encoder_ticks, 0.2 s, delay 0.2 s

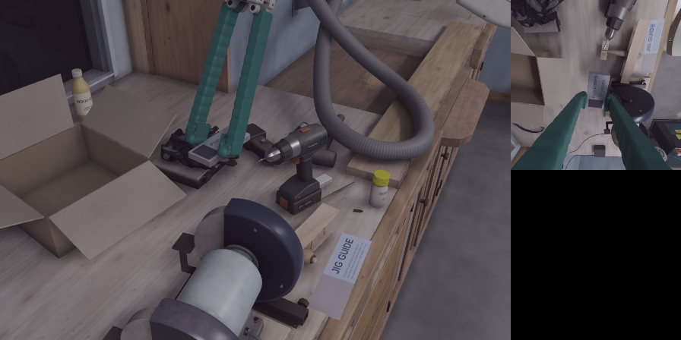R joints 0 12 71 26 93 100, 779 185 310, 6 44 -89, -99 14 1, 55. Torso joints 227. Camera 303 872 822, 40 -71 -57, -87 -49 0
2045,2184,2859,2347,3103,3191,55,227

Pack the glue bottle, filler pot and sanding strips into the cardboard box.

2036,2275,2739,2354,3099,3249,46,227
